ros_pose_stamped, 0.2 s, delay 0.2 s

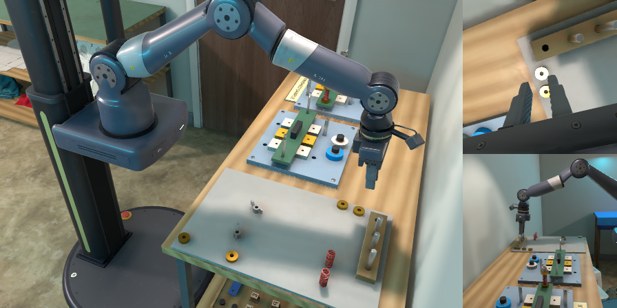R 722 20 906, 14 -1 -99, -6 -100 0, 24. Base. Camera 697 -754 1531, -31 72 -62, 92 40 1
pose: {position: {x: 0.7219, y: 0.0201, z: 0.9056}, orientation: {x: 0.997, y: -0.029, z: 0.071, w: 0.001}}
gripper: {position: 0.0238}
base: {forward: 0.0000, left: 0.0000, turn_left: 0.000}

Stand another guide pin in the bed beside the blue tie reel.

pose: {position: {x: 0.7571, y: -0.0427, z: 0.8956}, orientation: {x: 0.997, y: -0.032, z: 0.073, w: 0.002}}
